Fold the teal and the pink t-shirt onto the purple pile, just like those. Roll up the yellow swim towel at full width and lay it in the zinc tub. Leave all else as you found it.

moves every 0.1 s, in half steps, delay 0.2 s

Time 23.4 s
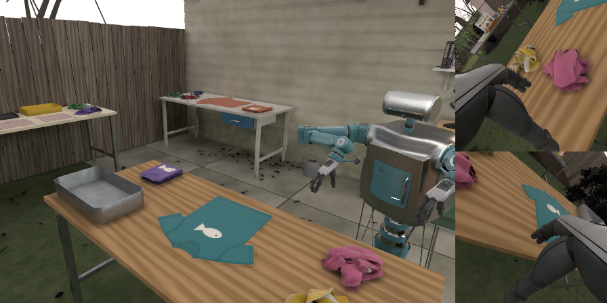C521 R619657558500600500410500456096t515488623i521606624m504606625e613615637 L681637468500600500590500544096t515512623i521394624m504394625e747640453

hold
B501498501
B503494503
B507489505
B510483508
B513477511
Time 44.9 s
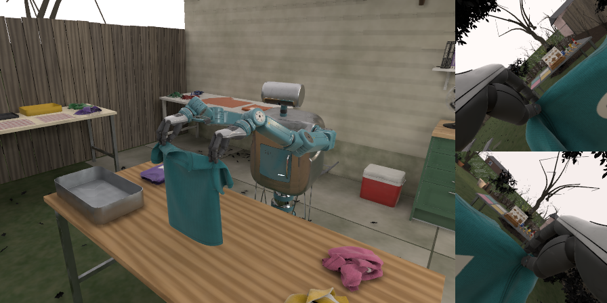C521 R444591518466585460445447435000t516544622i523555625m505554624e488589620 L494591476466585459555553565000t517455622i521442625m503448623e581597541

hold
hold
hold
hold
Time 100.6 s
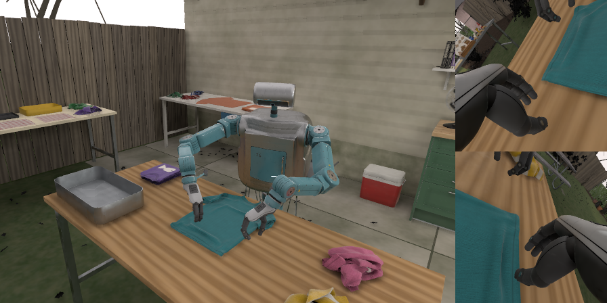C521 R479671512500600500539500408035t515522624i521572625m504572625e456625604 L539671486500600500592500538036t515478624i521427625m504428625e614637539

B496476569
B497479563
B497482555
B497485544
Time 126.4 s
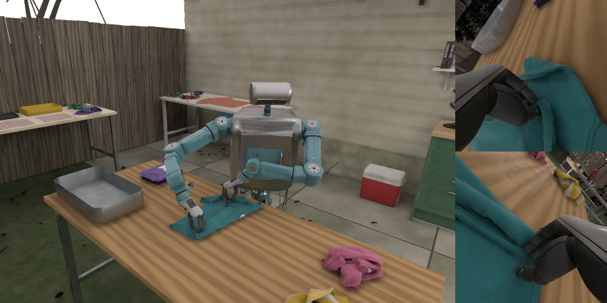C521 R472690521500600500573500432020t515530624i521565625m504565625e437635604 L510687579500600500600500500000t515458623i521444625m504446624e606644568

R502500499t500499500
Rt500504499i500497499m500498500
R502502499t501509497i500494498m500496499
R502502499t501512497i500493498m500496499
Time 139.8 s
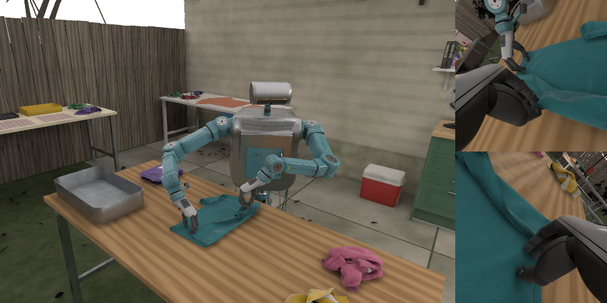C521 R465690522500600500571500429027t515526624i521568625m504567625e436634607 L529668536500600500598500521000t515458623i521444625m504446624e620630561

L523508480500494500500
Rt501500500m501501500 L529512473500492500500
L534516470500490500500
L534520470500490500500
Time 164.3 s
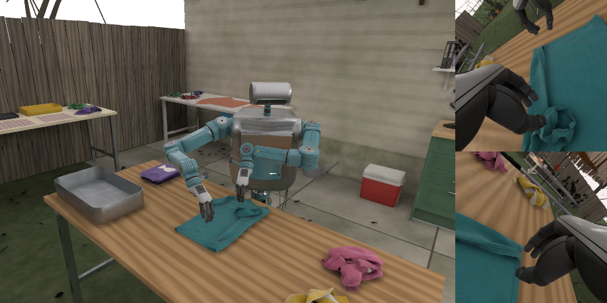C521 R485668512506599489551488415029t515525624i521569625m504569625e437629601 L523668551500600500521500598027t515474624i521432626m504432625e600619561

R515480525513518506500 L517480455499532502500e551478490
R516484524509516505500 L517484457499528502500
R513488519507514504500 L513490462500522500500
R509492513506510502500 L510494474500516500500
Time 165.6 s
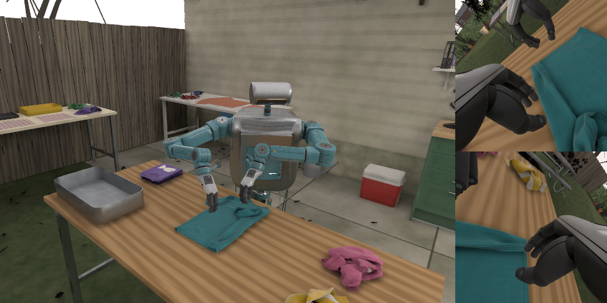C521 R488662520500600500534500406030t515524624i521569625m504569625e437625601 L527662539500600500551500586027t515474624i521432626m504432625e613615558

B501513468
B501517461
B501520454
B501523447
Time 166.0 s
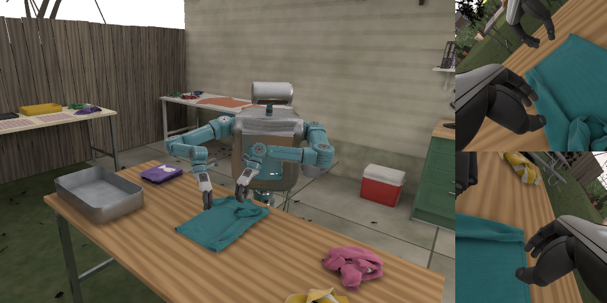C521 R481662527500600500525500403030t515524624i521569625m504569625e438625612 L521663541500600500558500581027t515474624i521432626m504432625e609615553

B501525441
B502527435
B502529431
B502531427
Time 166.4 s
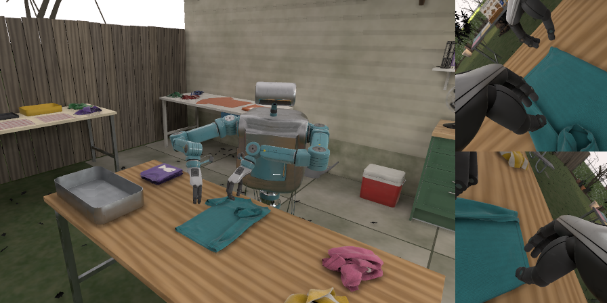C521 R469662541500600500507500400030t515524624i521569625m504569625e442625633 L512662548500600500572500570027t515474624i521432626m504432625e600615544

B502532424
B503533421
B503534419
B503535419
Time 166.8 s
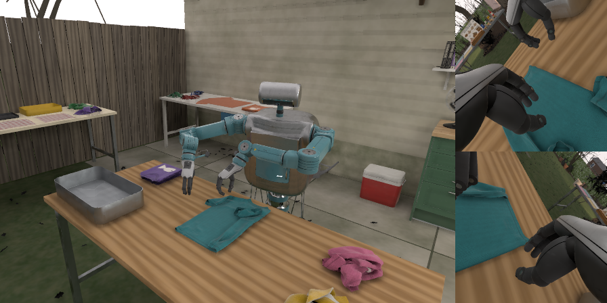C521 R458662563499600500484500401030t515524624i521569625m504569625e453625658 L501662560500600500586500551027t515474624i521432626m504432625e586615534

B503535419
B503534419
B502533421
B502532424
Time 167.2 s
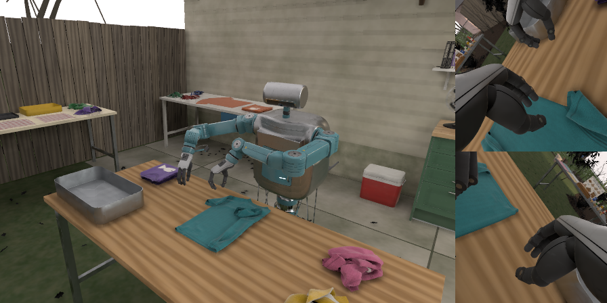C521 R453662587499600500460500408030t515524624i521569625m504569625e471625681 L493662574500600500596500528027t515474624i521432626m504432625e569615528

B502530427
B502529431
B502527436
B502525442
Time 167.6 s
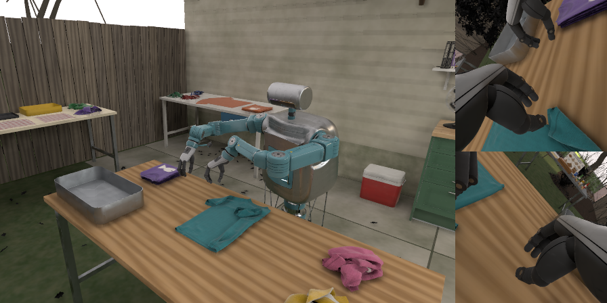C521 R453662611499600500440500420030t515524624i521569625m504569625e492625698 L489662589500600500600500505027t515474624i521432626m504432625e553615527

B501522448
B501519454
L500500500 B501516461
B500513469
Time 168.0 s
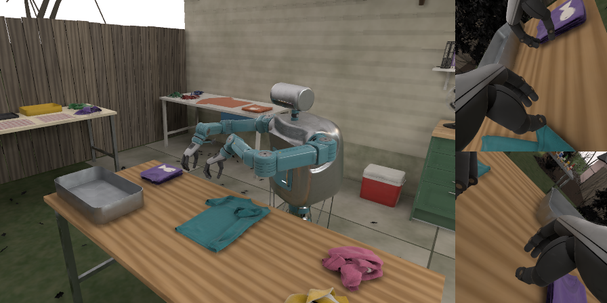C521 R456662627499600500428500431030t515524624i521569625m504569625e509625707 L488662599500600500599500489027t515474624i521432626m504432625e541615528

B500510476
B500507484
B500503493
hold
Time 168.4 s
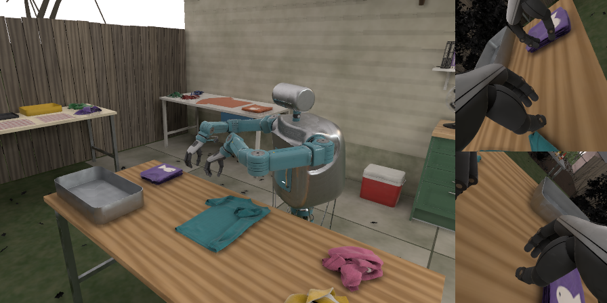C521 R459662635499600500423500437030t515524624i521569625m504569625e517625710 L489662604500600500598500481027t515474624i521432626m504432625e536615529

hold
R503500497500504500500 L496500486500502500500
R505500491500508500500 L493500469500504500500
R509500484500514500500 L486500448500506500500
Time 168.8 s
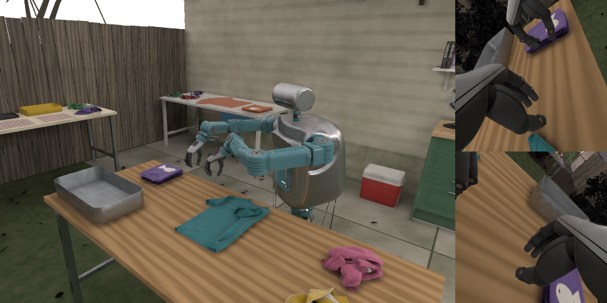C521 R459662635499600500422500438030t515524624i521569625m504569625e517625710 L488662604500600500598500481027t515474624i521432626m504432625e536615529

R512502481500520500500 L480500434500508500500
R515502477500526500500 L477502422500510500500
R516502474500528500500 L477502416500510500500
R517502472500528500500 L475500415500510500500e532494441
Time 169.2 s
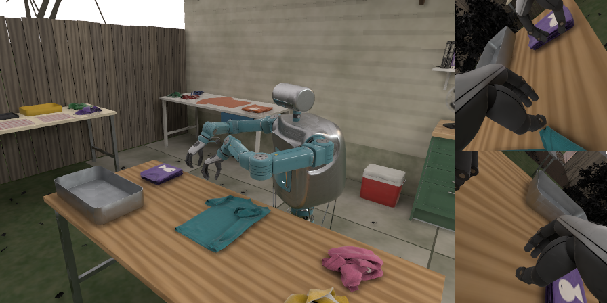C521 R461663631500600500414500449030t515524624i521569625m504569625e516627707 L485663591500600500597500475027t515474624i521432626m504432625e540616518

R517504472500530500500 L474500417500510500500
R517504472500530500500 L475502422500510500500
R520506468500530500500 L476504426500510500500t500499500i500501500
R520506468500532500500 L475502430500510500500
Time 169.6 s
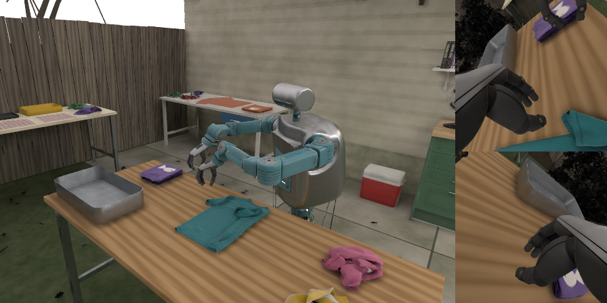C521 R465663625499600500405500469030t515524624i521569625m504569625e513629701 L479663573500600500595500468027t515474624i521432626m504432625e547615507

R520506468500532500500 L476502434500510500500
R520506466500532500500 L476504441500510500500
R521506464501534498500 L475506445500508500500
R520508462501534498500e485506439 L474506448500508500500
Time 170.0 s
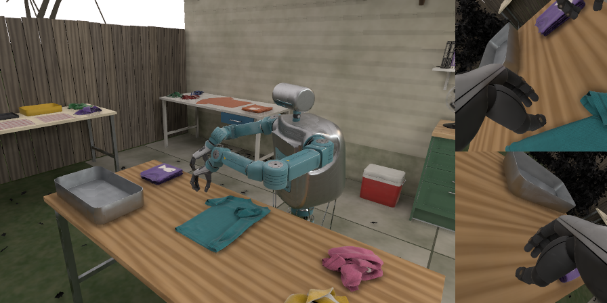C521 R469664618499600500400499492030t515524624i521569625m504569625e509632691 L474664559500600500592500461026t515473624i521433626m504432625e551616501

R520508462500534500500 L474508448500508500500
R521510458500536500500 L474510448500510500500
R524514455500538500500e491504424 L475514451500510500500
R522514454500540500500e489486426 L474518453499508502500
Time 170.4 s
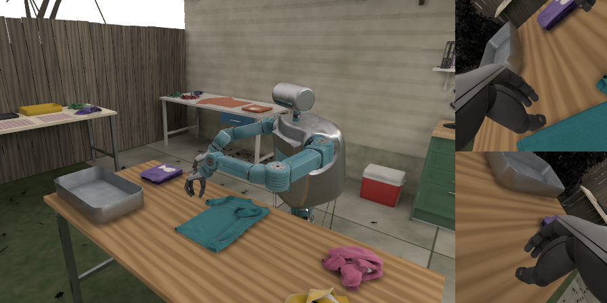C521 R473666610500600500402500518030t515524624i521569625m504569625e507634677 L469665548500600500589500455026t515473624i521433626m504432625e552617500

R522514454500540500500e491476426 L476522455499508502500
R522518452500540500500e493466427 L475524457500508500500
R524520453500540500500e495456425 L477526460498508499500
R523520457500540500500e501460425 L480530463498508499500
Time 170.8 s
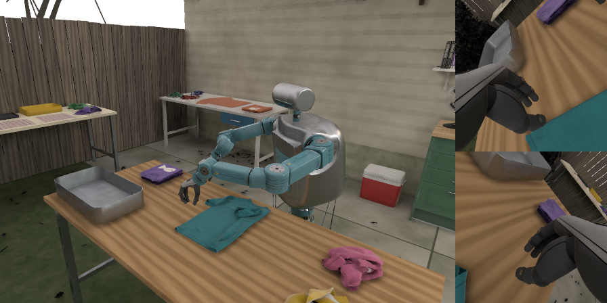C521 R478670600500600500411500545030t515524624i521569625m504569625e505629661 L463669538500600501586500450026t515473624i521433626m504432625e551620502

R521522458500540500500e507472427 L481530465500506500500
R523526459500538500500e514484431 L482534470500504500500
R522530461500538500500e520494433 L483538474499504502500
R523536465500538500500e525504437 L483540480
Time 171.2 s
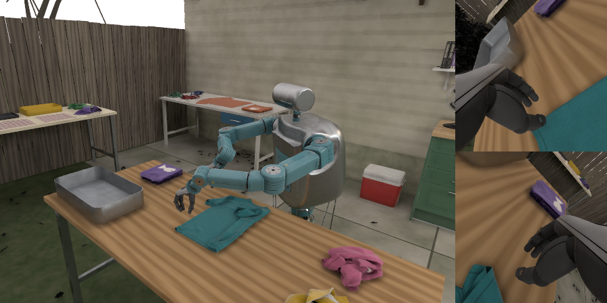C521 R483675590500600500430500571030t515524624i521569625m504569625e506623646 L459677530501600500584500445026t515473624i521433626m504432625e548623506

R521546471500534500500e527516443 L488546484
R514554479498524499500 L493548489
R507554490498512499500 L497546495
R503544497500504500500 L498536499
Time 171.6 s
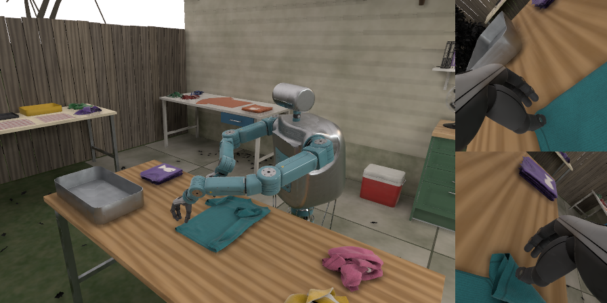C521 R487684585500600500446500584030t515524624i521569625m504569625e511626634 L456685527500600501583500445026t515473624i521433626m504432625e546627512

R502532501 L498524499
R500516500 L500512500
hold
L500506500
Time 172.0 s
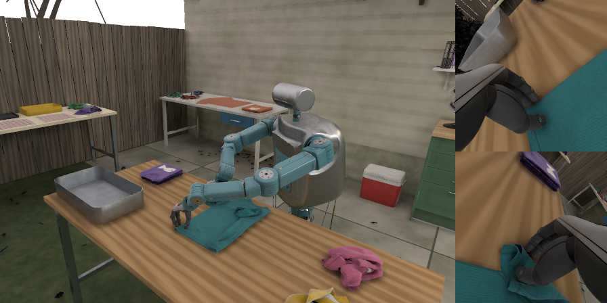C521 R487690585500600500448500585030t515525624i521569625m504569625e513629632 L456691527500600500583501445026t515473624i521433626m504432625e545630515

Lt501501500
hold
Rt501499501
Rt501501500i500499500m500499500 Lt501498500i500502500m500501500
Rt501505499i500496499m500497499 Lt501494499i500505499m500502499
Rt500502500i500498500m500499500 Lt501489498i500507498m500503499
Rt501506499i500497499m500498499 L500504500t501488497i500507498m500504499
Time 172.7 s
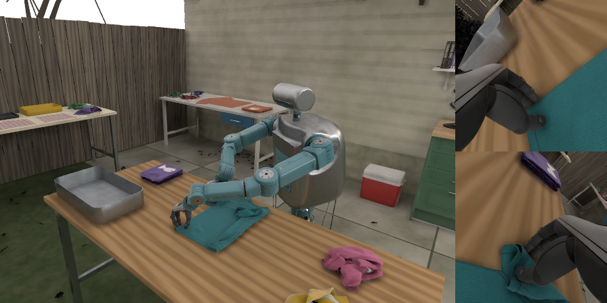C521 R487690584500600500448500585028t515526624i521568625m504568625e513630633 L456691527500600500583500445024t515473624i521435625m504433625e545630515

Rt500499500i500501500m500501500
Rt501503500i500498500m500499500 Li500503500m500503500
Rt501506499i500496500m500497500 Li500503500m500502500
Rt501510498i499493499m501496499 Lt500498500
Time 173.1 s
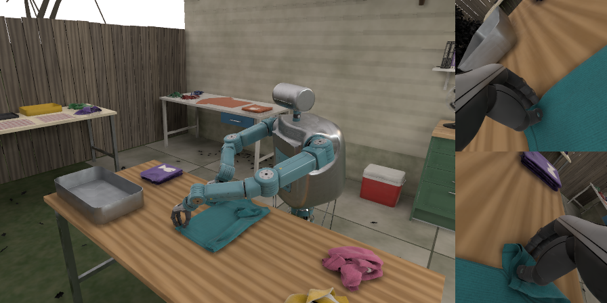C521 R487690584500600500448500585025t515527624i521567625m504568625e513630632 L456691527500600500583500445008t516462622i521441624m504437624e545630515

Rt501510498m501496499 Lt500498500i499502499m500502500
Rt501508498i500495498m500497499 Lt500497500i499502499
Ri500497499m500497500 Lm500502500
Lt500497500i500502500
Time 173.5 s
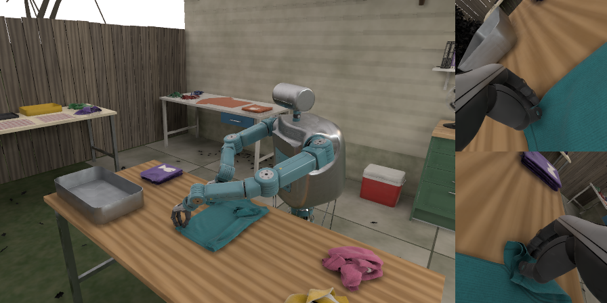C521 R487691584500600500448500585010t516536622i521560624m504563624e513630632 L456691527500600500583500445004t516460622i520444623m504439624e545630515

Rt500503500i500499500m500498500 Li500503500m500502500
Ri500498500m500498500 Lt500497499
Rt500503500 Lt500496499i500504499m500502500
Rt500503499i500497500m500498500 Lm500502500
Rt500504499m500498500 Li500504499
Lt500495499m500502500
Rt500504499i500497499m500498499 Li500505499
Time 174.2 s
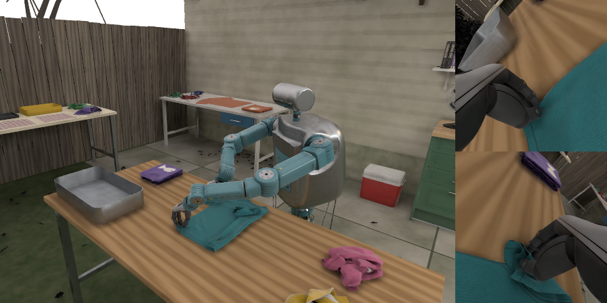C521 R487691584500600500448500585003t516540622i521557624m504559624e513630632 L456691527500600500583500445000t516459622i521445624m504443624e545630515

Lm500502499
Rt500504499m500498500 Lt500494498i500506498
Lm500502499
hold
Rt500505499i500496499
Rm500499499
hold
Ri499495499m500498500
R502494501t500505498 L501496498
R502482499500496500500t500506498m500498500 L502490499
R506468493500492500500i500495498 L503482497501500502500
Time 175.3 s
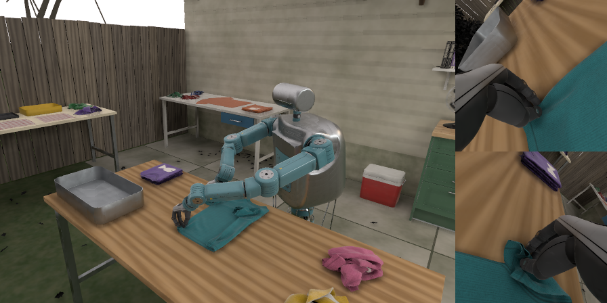C521 R487691584500600500448500585001t516540623i521556624m504556624e513629633 L456691527500600500583500445000t516459623i521445624m504445623e545630514

R511456491500488500500t500507498 L506476495503500505500
R516450488500486500500e491470503 L509474492504500507500
R519452485500482500500e492462500 L513474491506500508500
R522456482500480500500i500494498m500498499e495464496 L514478489508500509500
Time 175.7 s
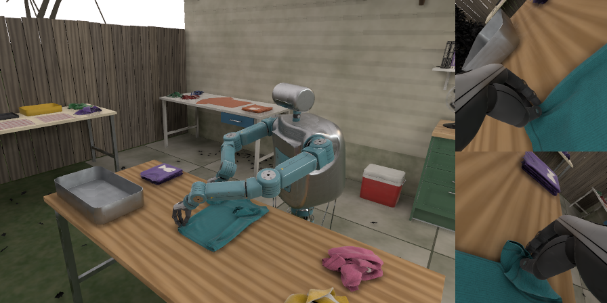C521 R489683583500600500442500582000t516540623i521556624m504555624e511625633 L457687527497600501583503445000t516459623i521445624m504445623e548629509

R525462480500478500500e497468495 L516480488507500511500
R532466476500474500500 L519484487507502511500
R538468470501472498500 L520484483509500513500e537502461
R542472464501470498500 L522486482511500514500
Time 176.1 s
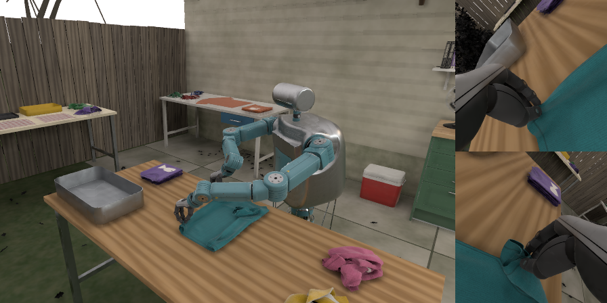C521 R495673579500600500429500570000t516540623i521556624m504555624e511618633 L461682524489599507582513445000t516459623i521445624m504445623e555630501

R544478463500468500500 L524490482511500514500
R541484466500468500500 L522494482511500514500
R538492470500468500500 L522498483510500515500
R536502471500466500500 L519502485510500515500
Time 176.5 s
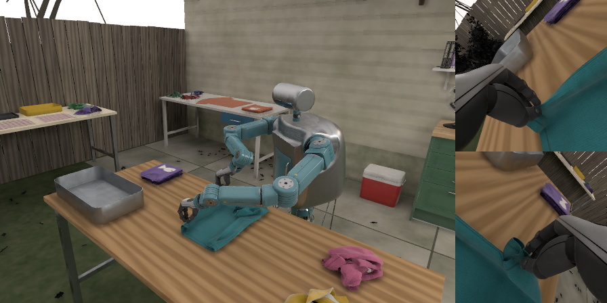C521 R503669572500600500416500554000t516540623i522556624m504555624e512615629 L464679521481597513581523446000t516458623i521445624m504445623e563632494

R535508473500464500500e505492491 L519504485509500513500
R533512474500464500500 L519508485509500513500
R531516474498466499500 L519508487511502514500
R528520475498466499500 L517512486511502514500
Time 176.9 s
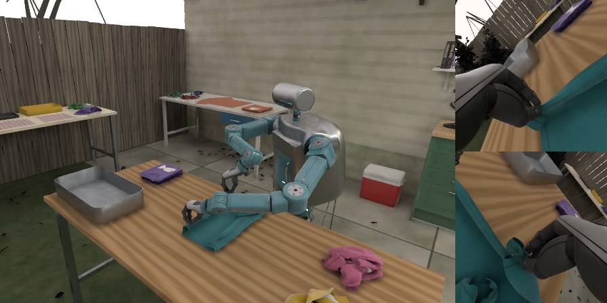C521 R511670565500600500404500528000t516540623i522556624m504555624e513614627 L469680518469593520577537448000t516458623i521445624m504445623e571636490

R528524477501466498500e502516499 L517512486510500515500
R525530480500466500500e502532501 L519516487510500515500
R524536482500468500500e503542505 L519520485510500515500
R519540485500472500500e505546506 L514524488509500513500
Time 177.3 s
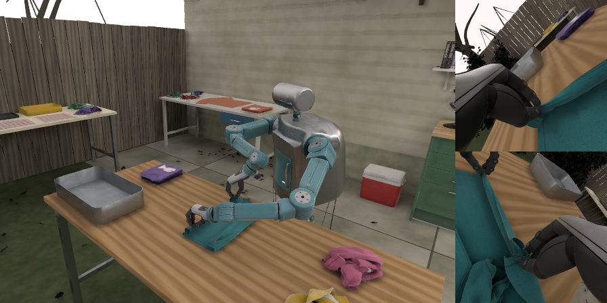C521 R516674561500600500400500507000t516540623i522556624m504555624e514618626 L472682515461588526573547451000t516458623i521445624m504445623e578643490

R514538488498478499500e506544508 L514524489507500511500
R511532493498484499500e506538508 L511520493506500508500
R508524494500488500500e505528506 L508514494504500507500
L503508497
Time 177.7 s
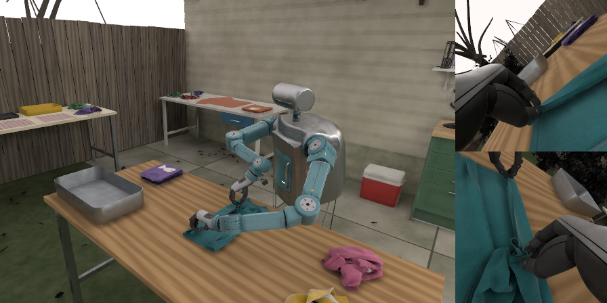C521 R520682558500600500401500488000t516540623i522556624m504554624e515627627 L474686513453583532569556454000t516458623i521445624m504445623e582649492

hold
hold
R500500500
hold
